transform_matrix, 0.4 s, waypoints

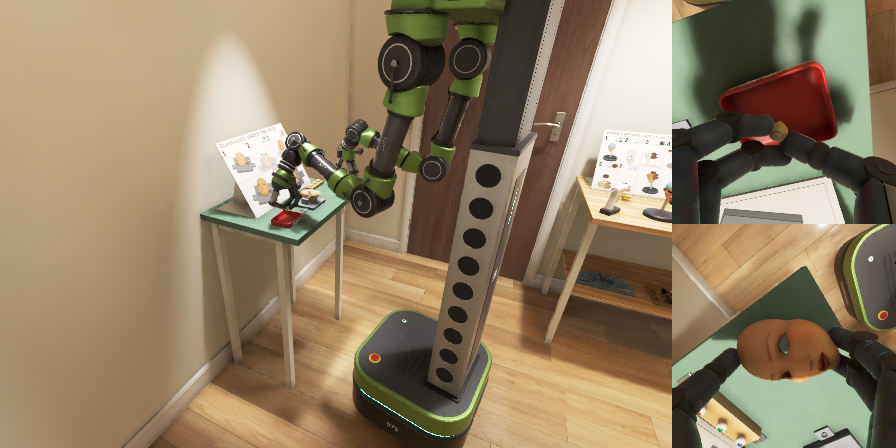R 533 -189 848, -1 0 -100, -94 34 1, 71, tips 0 -45 145, 12 44 147, -12 43 147. L 513 226 849, 1 -1 -100, 20 98 -1, 0, tips 0 6 128, 12 -16 130, -12 0 127. Base. Camera -299 1049 1381, 52 -72 -46, -81 -59 1
right matrix: -0.345 -0.939 -0.007 0.533 -0.939 0.345 0.000 -0.189 0.003 0.007 -1.000 0.848; gripper: 0.071; thumb: 0.000 -0.045 0.145; index: 0.012 0.044 0.147; middle: -0.012 0.043 0.147
left matrix: -0.980 0.201 0.006 0.513 0.201 0.980 -0.007 0.226 -0.007 -0.006 -1.000 0.849; gripper: 0.000; thumb: 0.000 0.006 0.128; index: 0.012 -0.016 0.130; middle: -0.012 0.000 0.127
base: 0.000 0.000 0.000

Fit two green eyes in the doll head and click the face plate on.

right matrix: -0.343 -0.939 -0.006 0.533 -0.939 0.343 0.003 -0.189 -0.001 0.007 -1.000 0.848; gripper: 0.056; thumb: 0.000 -0.019 0.140; index: 0.012 0.022 0.144; middle: -0.012 0.022 0.144
left matrix: -0.979 0.202 0.003 0.515 0.202 0.979 -0.001 0.225 -0.003 -0.001 -1.000 0.841; thumb: 0.000 -0.003 0.122; index: 0.012 -0.002 0.123; middle: -0.012 0.003 0.125
